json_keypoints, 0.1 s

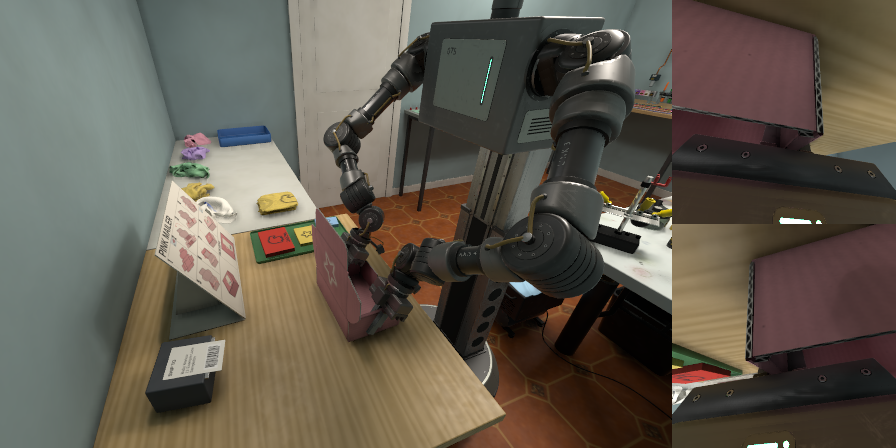R 475 -7 29, 55 2 -83, -5 100 0, 9. L 465 217 28, 54 3 -84, -4 100 1, 9. Base. Camera 730 684 667, -29 -80 -53, -94 35 0
{"right": {"points": [408.7, -9.7, 128.9, 475.5, -21.8, 28.9, 474.1, 7.6, 28.8]}, "left": {"points": [400.1, 213.2, 129.1, 464.7, 231.9, 28.7, 465.9, 202.5, 28.3]}, "base": [0.0, 0.0, 0.000]}

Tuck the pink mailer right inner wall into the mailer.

{"right": {"points": [404.4, -37.7, 129.9, 469.8, -50.5, 29.1, 469.3, -22.9, 29.1]}, "left": {"points": [402.8, 184.0, 129.6, 467.8, 198.1, 28.8, 468.1, 170.5, 28.9]}}
